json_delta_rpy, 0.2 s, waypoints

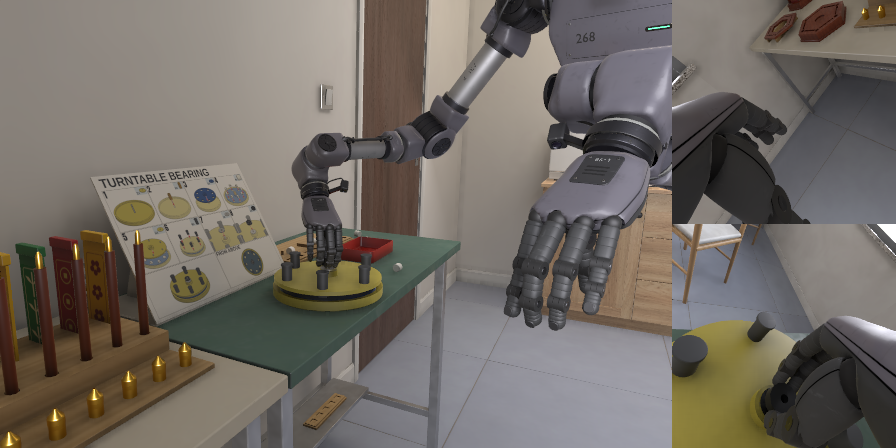R 419 -415 76, 1 -1 -100, 34 94 0, 25, tips 15 29 123, 22 67 125, 5 69 125, -12 63 122, -32 64 109. L 603 194 204, 0 0 -100, -100 0 0, 96, tips 15 12 123, 26 -105 124, 5 -106 125, -16 -106 122, -40 -102 103. Base. Camera 1047 419 360, -60 -78 -19, -79 61 1

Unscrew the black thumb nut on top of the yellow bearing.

{"right": {"position": {"x": 1.6, "y": -0.8, "z": 0.8}, "rotation": {"roll": 0.3, "pitch": 0.3, "yaw": 26.3}, "grip": 0.10, "thumb": {"thumb_x": 0.0, "thumb_y": 3.9, "thumb_z": -1.0}, "index": {"index_x": 0.0, "index_y": -3.1, "index_z": -0.5}, "middle": {"middle_x": 0.0, "middle_y": -2.1, "middle_z": -0.5}, "ring": {"ring_x": -0.4, "ring_y": -0.1, "ring_z": 0.0}, "little": {"little_x": 0.0, "little_y": -0.1, "little_z": 0.0}}, "left": {"position": {"x": 0.2, "y": -0.3, "z": 0.1}, "rotation": {"roll": -0.1, "pitch": 0.0, "yaw": 0.0}}, "base": {"forward": 0.2, "left": -0.1, "turn_left": 0.0}}
